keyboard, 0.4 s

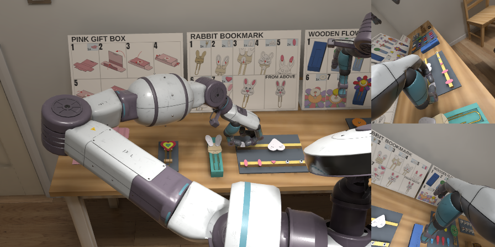R 461 757 1014, 0 100 0, 17 0 99, 119, tips 21 -14 152, 30 130 154, 6 130 155. L 181 993 960, 1 100 0, -99 1 -11, 1, tips 24 -42 133, 27 -72 136, 9 -55 83. Base. Camera 1049, -1 68 73, 100 1 0

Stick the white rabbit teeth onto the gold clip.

L> a63 f7 s10 q1 x1 middle 0 0 -2
